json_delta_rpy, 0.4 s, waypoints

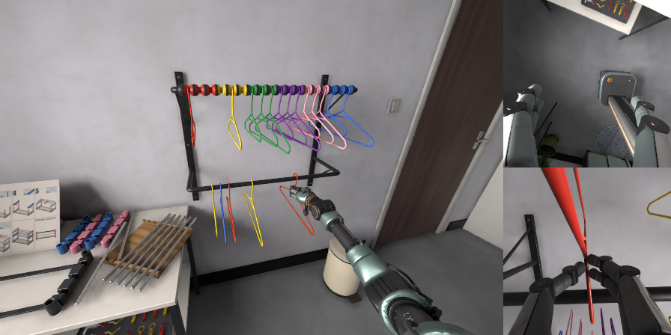R 715 -639 183, 94 -30 -17, 30 95 1, 2, tips 0 -10 145, 12 7 147, -12 9 146. L 350 399 353, 0 0 -100, 0 -100 0, 126, tips 0 75 145, 12 -74 147, -12 -74 147. Base. Head -30 23. Camera 133 -47 642, 80 -46 -39, -50 -87 0

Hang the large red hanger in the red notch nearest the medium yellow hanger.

{"right": {"position": {"x": -34.6, "y": 20.0, "z": 30.0}, "rotation": {"roll": -0.5, "pitch": 0.2, "yaw": -0.5}, "grip": 0.00, "thumb": {"thumb_x": 0.0, "thumb_y": 5.4, "thumb_z": -2.1}, "index": {"index_x": 0.0, "index_y": -4.5, "index_z": -1.9}, "middle": {"middle_x": 0.0, "middle_y": -4.7, "middle_z": -2.0}}, "left": {"position": {"x": -0.2, "y": 0.6, "z": -0.2}, "rotation": {"roll": 0.0, "pitch": -0.1, "yaw": 0.0}}, "base": {"forward": -0.3, "left": -0.9, "turn_left": 0.0}}
